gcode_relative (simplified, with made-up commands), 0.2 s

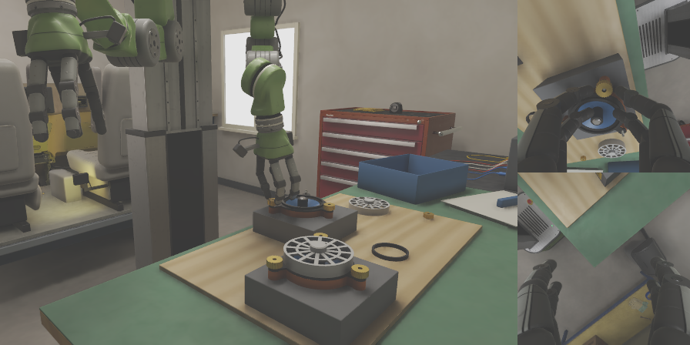R 357 -503 284, 15 2 -99, 78 -61 11, 126, tips 18 -74 147, 18 74 147, -18 74 147, -18 -74 147. L 384 -78 102, 6 16 -98, -93 37 0, 29, tips 18 23 147, 18 -22 147, -18 -22 147, -18 22 147. Base. Camera 907 -726 351, -65 72 -23, 74 67 1

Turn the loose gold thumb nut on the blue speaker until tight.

T2 G91 G1 X-6.6 Y0.3 Z-0.3 A0.0 B-0.1 C25.1 S28.7
